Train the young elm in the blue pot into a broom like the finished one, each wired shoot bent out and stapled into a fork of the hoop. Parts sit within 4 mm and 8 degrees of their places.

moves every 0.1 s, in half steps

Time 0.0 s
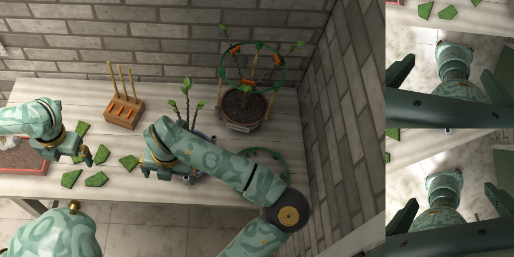C559 R489718339500600500599500484110e552675304 L420720352500600500599500484110e350672337

hold
R499496498 L499496498
R499486498e499492498 L499486498e501482491
R499474496e499480496 L499476498e501466485
R501464496e497468492 L501464496502500499500e502454482
R501458496502500499500e497462491 L501456496e502450482
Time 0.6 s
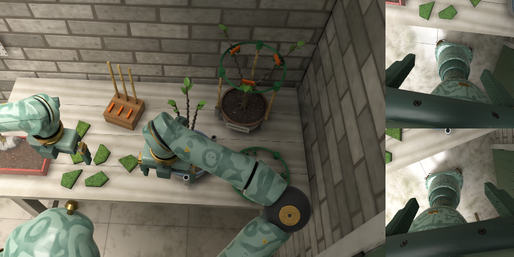C559 R489713339500600500599500484110e552671303 L420715352500600500599500483110e350666335

R499450498e494456489 L499448498e504446482
R500450500e494456489 L499450498e505448483
R500456500e495458491 L499456498e504454488
R499460498e495460493 L500460500e503456490
R499456498e495456491 L500456500e504452488
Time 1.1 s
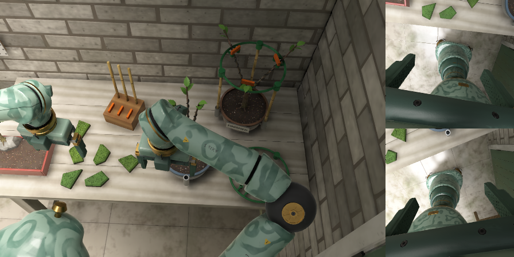C559 R489701338500600501599500484110e550659300 L420702351501600501599500483110e351653331

R499456498e495456491 L500456500e503454490
R499458498e495456493 L499456498e503456490
R500458500e495456493 L499458498e503456490
R500458500e495458493 L500460500e503456490
R500458500e495458493 L500458500e504456492
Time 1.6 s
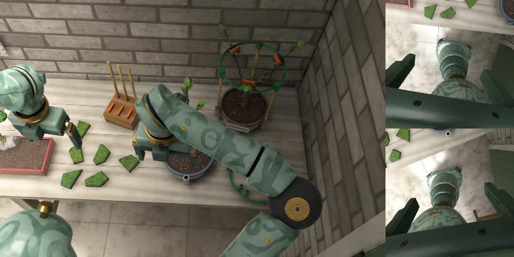C559 R489689338500600501599500484110e549647298 L420691351500600501599500483110e352640328

R500458500e496458495 L500456500e504456492
R500456500e496458495 L500456500e504456492
R500458500e496458495 L500460500e504458492
R500460500e496460495 L500460500e504458494
R500462500e498460494 L500462500e502458495
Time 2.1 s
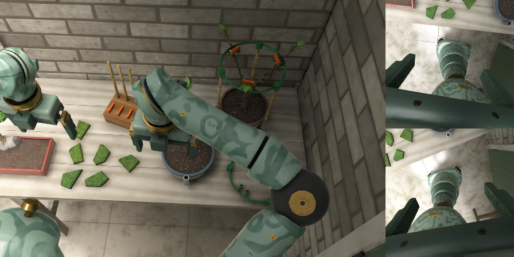C559 R489678339500600501599500484110e548636297 L420680352501600500599500483110e353629326

R500460500e496458495 L499460498e502456495
R500458500498500501500e496456495 L499458498e502456495
R500458500e497458497 L500458500e504456494
R500464500e499462498 L500464500e503460497
R500474500e502466499 L500472500e502464499
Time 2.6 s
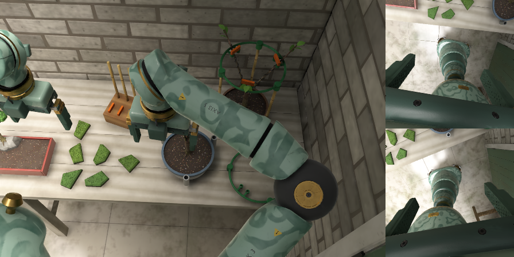C559 R489668339500600500599500484110e547625296 L420670352500600500599500483110e353617325

R500484500 L500484500e502476499
L500494500500500500500
hold
hold
hold
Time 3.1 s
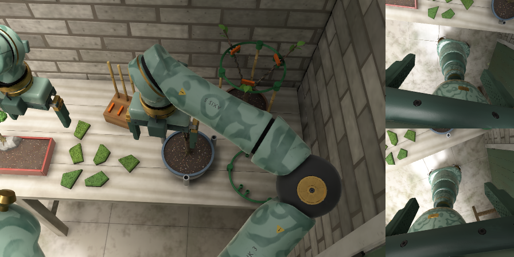C559 R489666339500600500599500484110e547623296 L420668352500600500599500483110e354614324

hold
hold
B503500497
B506501492
B510501488
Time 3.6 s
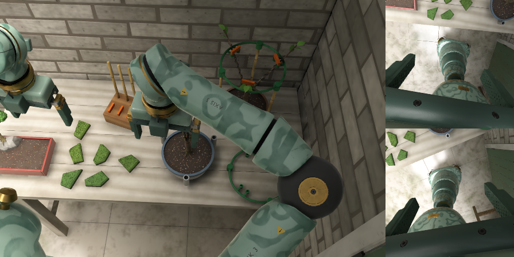C559 R490666340500600500599500483110e547623296 L422668353500600500598500482110e354614326

B514501484
B518501480
B520501477
B522502474
B525502471
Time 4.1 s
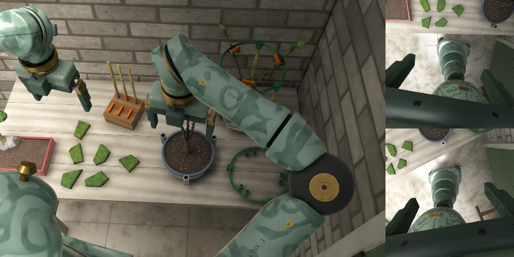C559 R499666346500600500597500475110e552623297 L432668365500600500597500474110e361614342

B527502469
B528501468
B528502467
B529502467
B528502467
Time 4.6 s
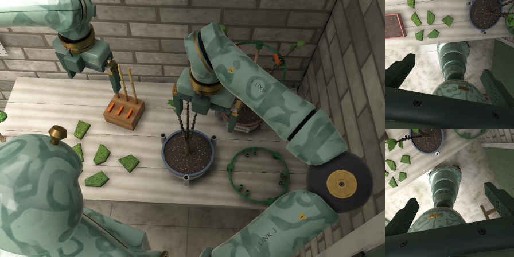C559 R512666353500600500593500463110e558623298 L448668380500600500593500462110e375614365

B527501468
B526501470
B525502472
B522502474
B519501477
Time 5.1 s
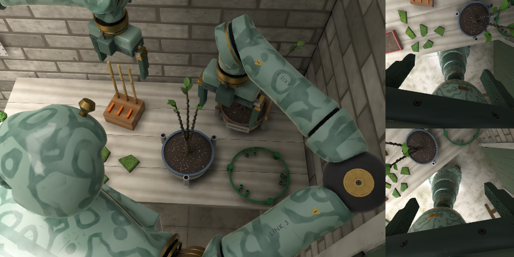C559 R524666357500600500589500454110e565623298 L463668391500600500588500453110e390614385

B516501482
B513501486
B510501489
B506501493
hold
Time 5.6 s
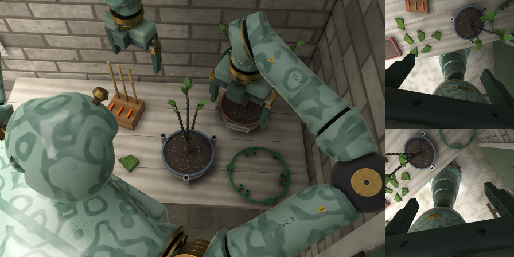C559 R529666359500600500587500450110e567623298 L470668396500600500586500449110e397614393

hold
hold
hold
hold
hold
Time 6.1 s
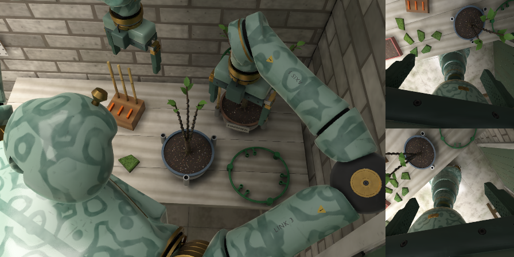C559 R529666359500600500587500450110e567623298 L469668395500600500586500449110e397614393

hold
hold
R509528497500504500500 L492522518500504500500
R522560496500508500500 L485548540500508500500
R531584497500512500500 L479568559500512500500
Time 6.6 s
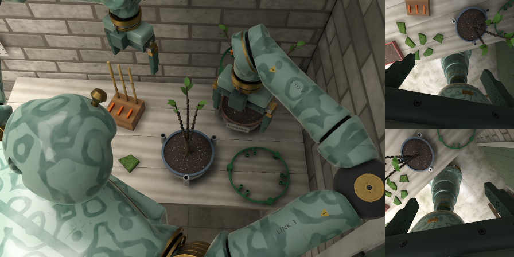C559 R532674358500600500585500447110e570626297 L467674401500600500584500446110e396618396

R537596497500516500500 L476576568500514500460
R538602493500518500500 L472582570500516500460
R535600491500520500460 L471582568500516500460
R535600491500520500460 L473580567500516500460
R538602493502520499460 L474580569502516499467
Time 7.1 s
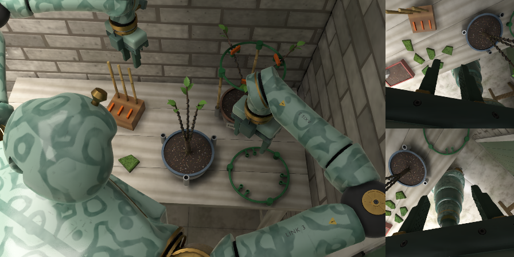C559 R542701357500600500574500433070e577641294 L460696419500600499575499434029e390635404

R538602495501518497478 L473582572502516499500
R538602493499518498500 L474582569502516499500
R536600493500518500500 L474582569502516499500
R538600493500520500500 L475580571502516499500
R538600495502520499500 L474580569500516500500
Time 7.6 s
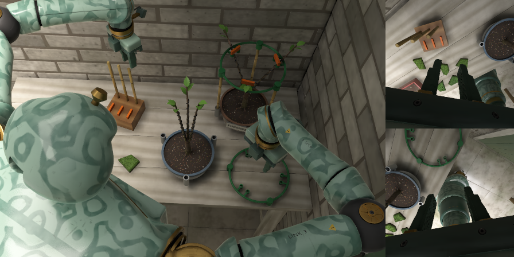C559 R552729355500600500561500421048e581655291 L453718438500600499564500424029e388651408

R538602495502518499500 L475578566502516499500
R538602493500518500500 L479568559502512499500
R537600491500520500500 L484550544502508499500
R538600493501520497500 L492526524
R538602493501518497500
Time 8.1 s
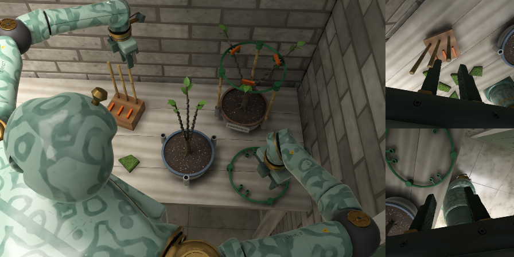C559 R562757354500600500546499411048e581670290 L448732450500600500558500419029e391662409

R538602493502518499500
R540600492500518500500 L502498499
R538600495500518500500
R533598497502518499500
R523584498502516499500
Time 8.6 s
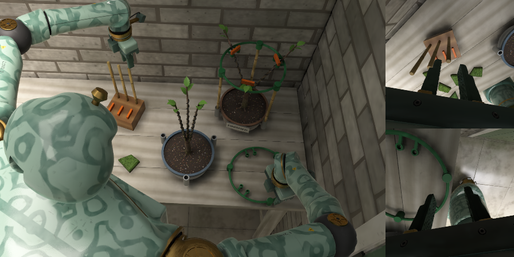C559 R572784352500600499531499405048e577685293 L448732450500600500558500419029e391662409

R512564498502510499500
R506536498
hold
hold
hold
R501498502500502500500
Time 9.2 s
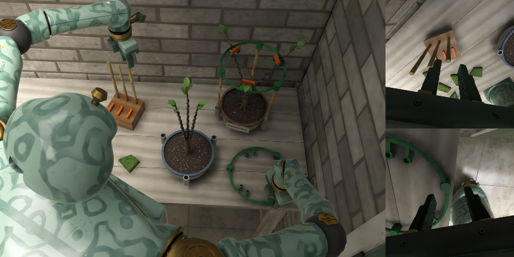C559 R573790352500600500528500404048e574690294 L448732450500600500558500419029e391662409

hold
L497510499
L496532499
L496548499
L498552501
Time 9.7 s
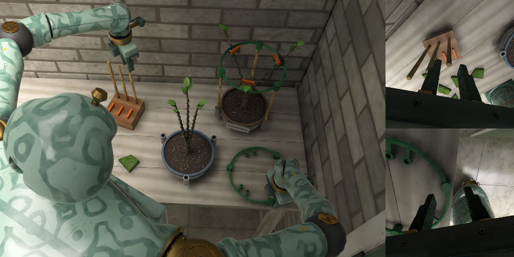C559 R573790352500600500527500404048e574691295 L448738449500600500558500419029e391665409

L498546501
L499542498
L499530498
L500514500
hold
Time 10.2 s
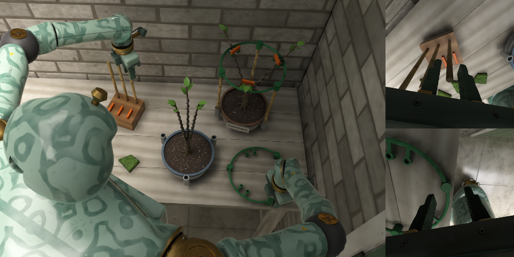C559 R573790353500600500527500404048e574691295 L448747450500600500558500419029e393670409

hold
L499498498500500500472
hold
hold
hold
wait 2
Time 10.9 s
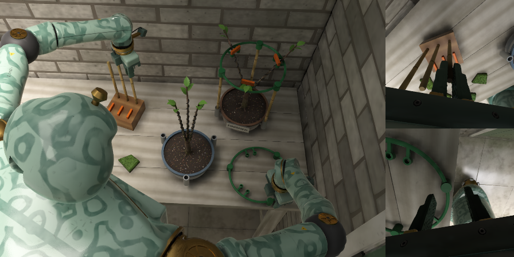C559 R573790352500600500527500404048e574691295 L448747450500600500558500419009e393670409

L500470500e496478501
L500438500
R499498498 L499418498
L500412494
L506416481500506500500
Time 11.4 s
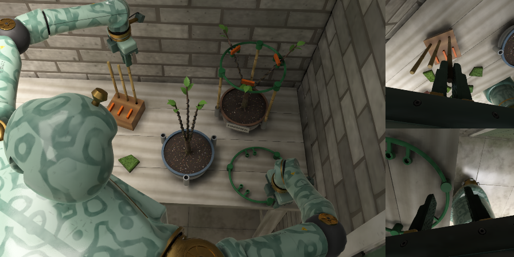C559 R573790352500600500527500404048e574691295 L448730449500600500558500418009e390661409

L516426462498512501500
L530444436499514503500
L539460415501514502500
L544472403500514500500
L542476398497514499500
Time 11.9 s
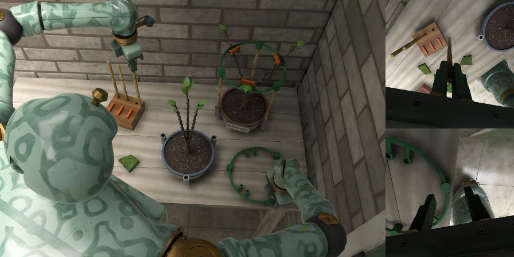C559 R573790352500600500527500404048e574691295 L457717429500600501547501412009e389653408

L539476396498514501500
L537472397498514501500
L534472394498516501500e526462497
L531474393498516501500e533464497
L531476393498516501500
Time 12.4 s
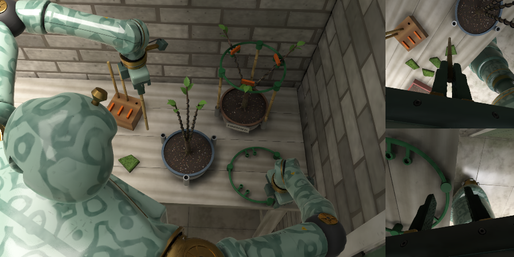C559 R573790352500600500527500404048e574690295 L466710402499600501534501406009e395645407

L533482392497516499500
L540486394497516499500
L548490397500516500500
L559496404500516500500
L569504413497518499500
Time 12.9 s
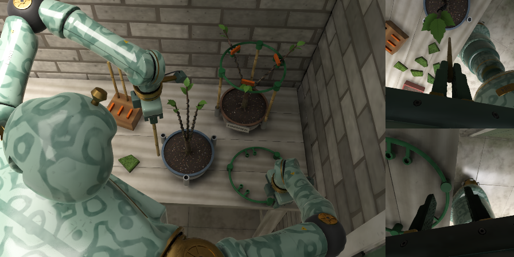C559 R573790352500600500527500404048e574690295 L479708376499600501520501402009e413638405

L581518430497518499500
L586532450499516498500
L576540470499510498500
L559538487499506498500
L531524497
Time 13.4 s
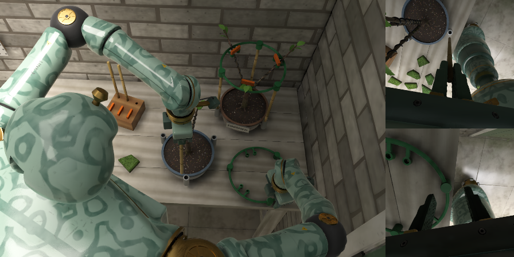C559 R573790352500600500527500404048e574690295 L497716366499600500510500400009e435644399

hold
L500500500
hold
L500504500
L505522502
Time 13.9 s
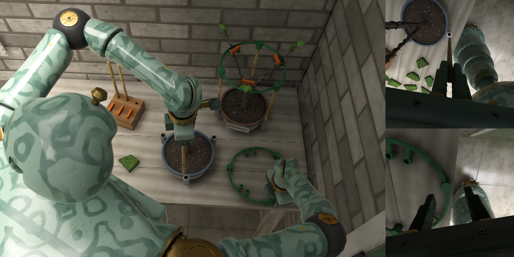C559 R573790352500600500527500404048e574690295 L498717366500600500510500400009e436645399

L508540505499500498500
L508544504
L505540502
L500534500
L499534498
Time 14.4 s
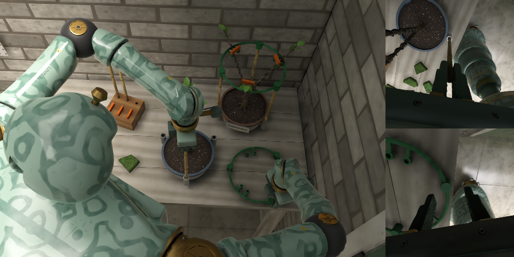C559 R573790352500600500527500404048e574690295 L499728367500600500510500400009e438653400

L499540498
L500546500e504538501
L500540500e501536502
L500528500
L499514498
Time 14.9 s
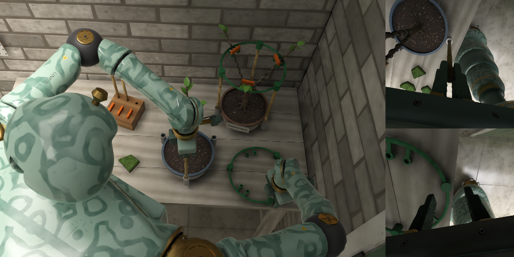C559 R573790352500600500527500404048e574691295 L500738367500600500510500400009e439661400

L499504498
hold
hold
L498500501500500500517
hold
hold
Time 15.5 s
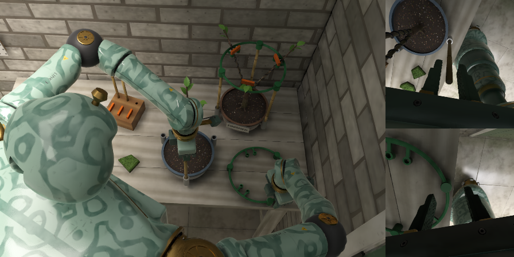C559 R573790352500600500527500404048e574690295 L499738367500600500509500400026e439661400

L499498498
hold
hold
hold
hold
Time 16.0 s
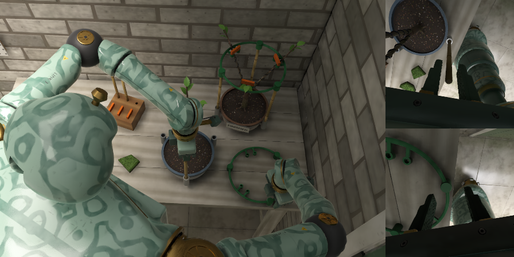C559 R573790352500600500527500404048e574690295 L499738367500600500509500400026e439661400

hold
hold
L500470500
L498442501
L494424500500508500500
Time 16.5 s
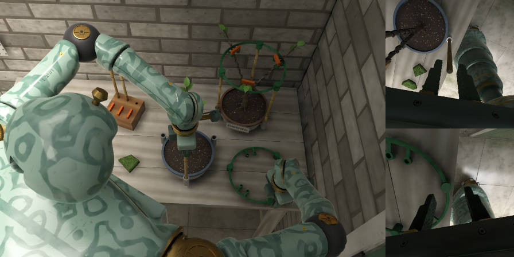C559 R573790352500600500527500404048e574690295 L499730367501600500509500400026e438657400

L487422498500516500500
L471428496500526500500
L454438497500534500503
L436444504501538502500
L422450514501538502500
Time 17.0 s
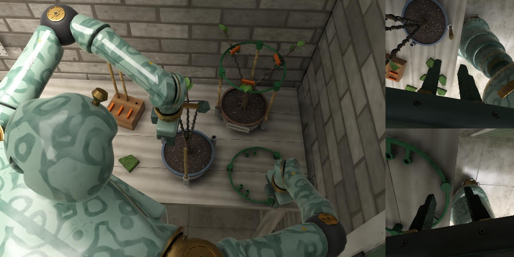C559 R573790352500600500527500404048e574691295 L488713367501600500481500402029e429645403

L417470536501538502500
L421488558498538501500
L431506578498534501500
L439518588501532502500
L442526593501532502500
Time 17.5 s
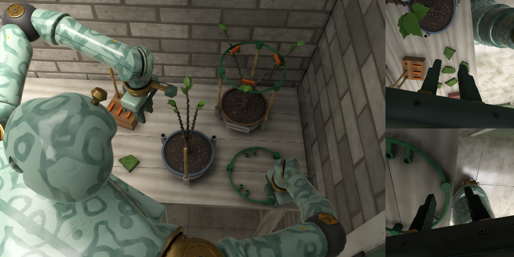C559 R573790352500600500527500404048e574691295 L470712385501600500451500413029e404649408

L447528594501530502500
L449528595501530502500
L453528598503532501500
L455528599502532499500
L457528599502530499500
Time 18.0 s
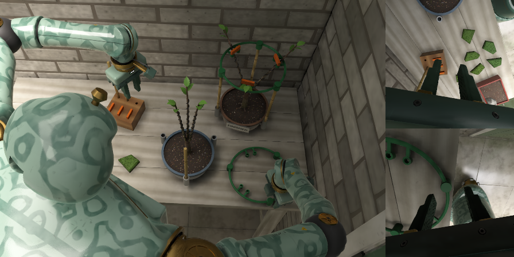C559 R573790352500600500527500404048e574690295 L457719411501600499428500430029e386660408

L456526597500530500500
L456526597502532499500
L456528597502532499500
L456528597503530501500
L456528597502530499500
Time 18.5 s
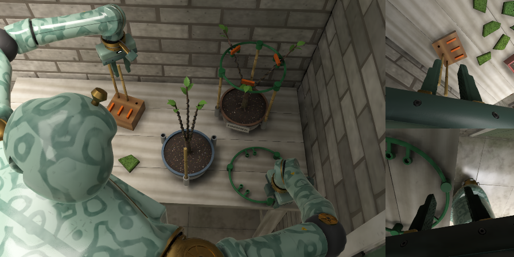C559 R573790352500600500527500404048e574690295 L445727437500600499411499454029e380667406

L458526594502528499500
L464522581502520499500
L475518560
L486510533
L495504510503500501500
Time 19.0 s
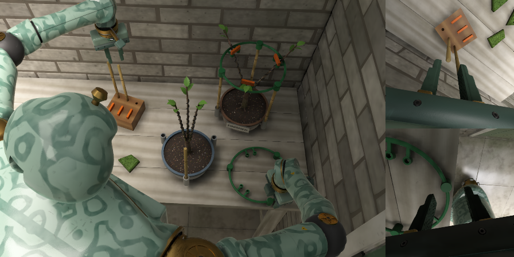C559 R573790352500600500527500404048e574690295 L438731453500600499407500464029e383671407

hold
hold
L502498499
hold
L502498499
hold
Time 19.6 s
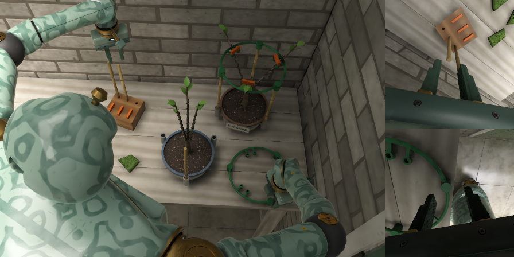C559 R573790352500600500527500404048e574690295 L438731453500600500406500465029e383671407

hold
hold
L500522500
L502544499502502499500
L500554500
L500552500
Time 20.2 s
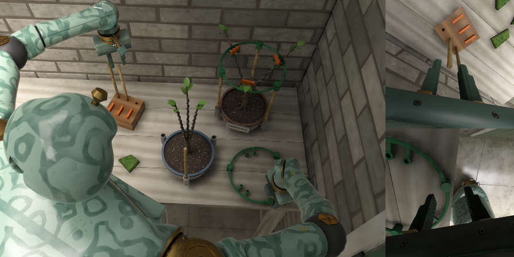C559 R573790352500600500527500404048e574690295 L438739453500600501406500466029e384675406

L500548500
L500540500
L500522500
L499506498
hold
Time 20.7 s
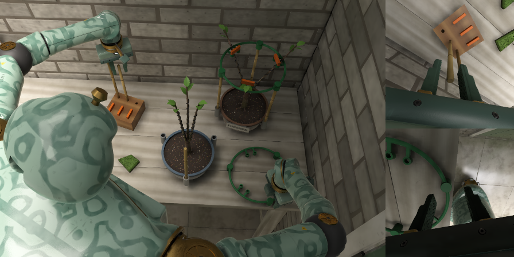C559 R573790352500600500527500404048e574690295 L438747453500600501406500466029e385679406

hold
hold
L500500500500500500471
hold
hold
